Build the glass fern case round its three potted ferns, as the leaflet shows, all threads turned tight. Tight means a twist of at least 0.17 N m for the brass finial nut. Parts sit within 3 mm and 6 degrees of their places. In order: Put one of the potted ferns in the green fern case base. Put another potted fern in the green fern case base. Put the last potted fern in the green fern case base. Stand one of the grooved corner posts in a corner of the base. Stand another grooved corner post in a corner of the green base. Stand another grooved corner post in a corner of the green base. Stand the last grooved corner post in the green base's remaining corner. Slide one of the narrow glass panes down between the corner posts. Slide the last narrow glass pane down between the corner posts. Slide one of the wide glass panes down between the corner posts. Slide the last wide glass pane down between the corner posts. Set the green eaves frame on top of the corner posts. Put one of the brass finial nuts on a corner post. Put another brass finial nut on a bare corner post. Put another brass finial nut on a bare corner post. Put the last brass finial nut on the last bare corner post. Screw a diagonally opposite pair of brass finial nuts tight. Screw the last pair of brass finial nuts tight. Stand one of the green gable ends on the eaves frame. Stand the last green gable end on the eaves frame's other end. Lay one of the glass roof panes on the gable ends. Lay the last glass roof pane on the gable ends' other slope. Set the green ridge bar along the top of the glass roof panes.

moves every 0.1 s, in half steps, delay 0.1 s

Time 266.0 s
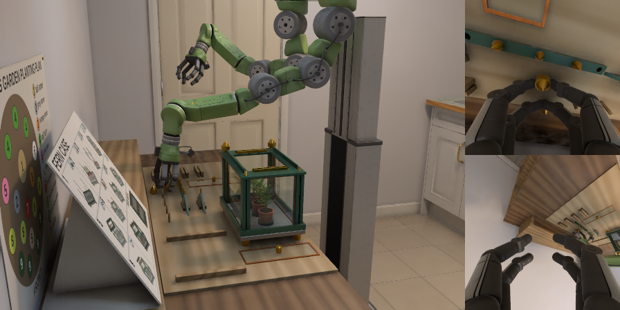C516 R450558752462577448581500441032t518476646i518525647m482524647r482476647e533550755 L441633619481598491542500409017t518516645i518483645m482496640r482506641e527553635

L518446477500504500500t500475488i500535481m500521488r500478487
L529432458500508500500t500482492i500527488m500513494r500485493
L540424442502512499500t500479491i500531485m500517491r500482491
L542420438500516497500t500476488i500535481m500522487r500478487
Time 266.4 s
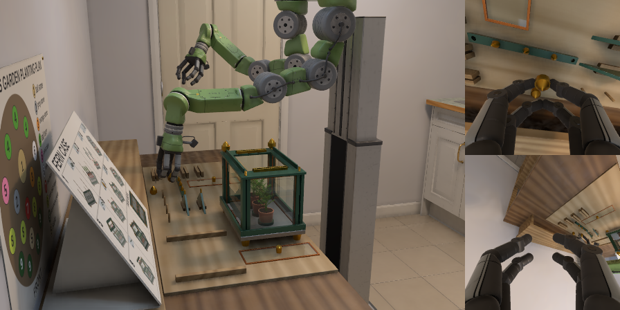C516 R450558753462577448581500441032t518476646i518525647m482524647r482476647e533550755 L446619610481598493537500407017t519516645i518483646m482496641r482506642e534551632

L543420436500520497500t500473486i500539477m500525484r500474483
L543422436500522497500t500471484i500542474m500528481r500471480
L543420436500524497500
L541420437500526497500
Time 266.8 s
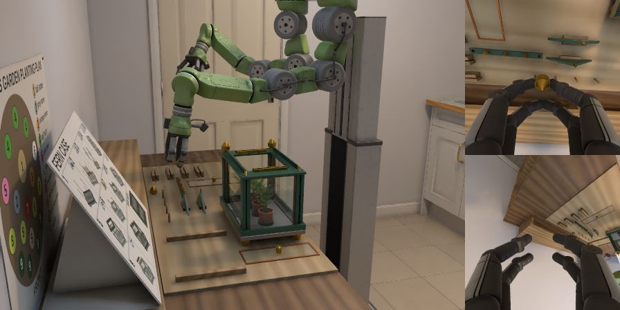C516 R450558752462577448581500441032t518476646i518525647m482524647r482476647e533550755 L454604599481598495524500403017t519516645i518483646m482496641r482506642e538549629

L543420436500526497500i500541474
L544424434500528497500
L547432428500528497500
L552442421500528497500i500541475m500527482r500472481
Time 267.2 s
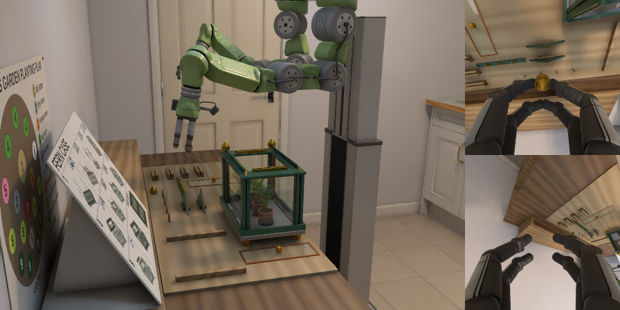C516 R450558752462577448581500441032t518476646i518525647m482524647r482476647e533550755 L464586583481598500502500400017t519516645i518483646m482496641r482506642e541541620

L556458416500530500500
L558476412500530500500
L561488410500528500500
L561494410500526500500
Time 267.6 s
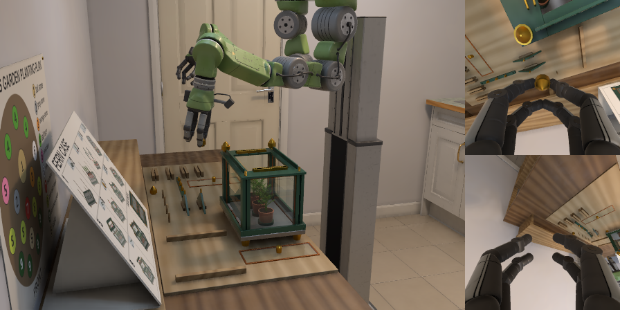C516 R450558752462577448581500441032t518476646i518525647m482524647r482476647e533550755 L476580564481598504480501402017t519516645i518483646m482496641r482506642e545537610

L561498410500526500500
L561500410500526500500
L560498411498524501500t500472485m500526482
L558498412498520501500
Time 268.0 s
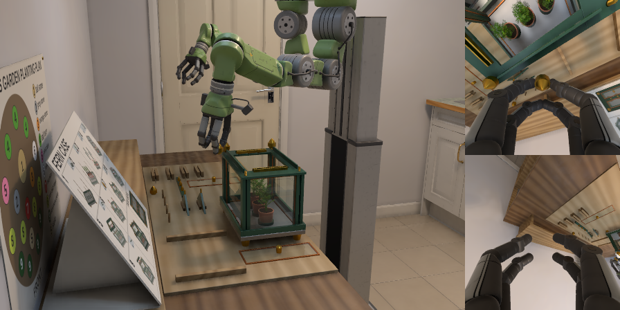C516 R450558752462577448581500441032t518476646i518525647m482524647r482476647e533550755 L488580544482598509461501408017t519516645i518483646m482496641r482506642e547534598

L557498418498518501500
L553498426498516501500
L545498436498512501500
L536496447498508501500
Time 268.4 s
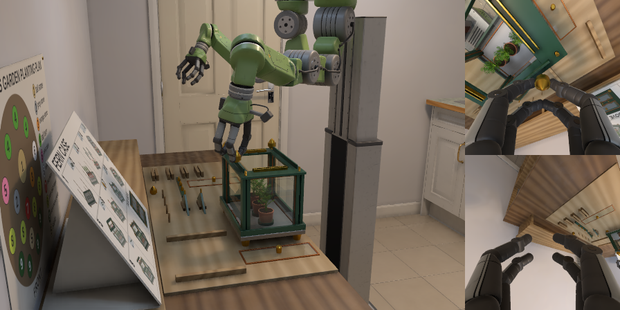C516 R450558752462577448581500441032t518476646i518525647m482524647r482476647e533550755 L499580528483598512450501413017t519516645i518483646m482496641r482506642e550530586

L528500463498504501500
L517506478498502501500
L509506491t499474487i501538478m500523485r500475484
Lt499481491i501530485m500516491r500483490
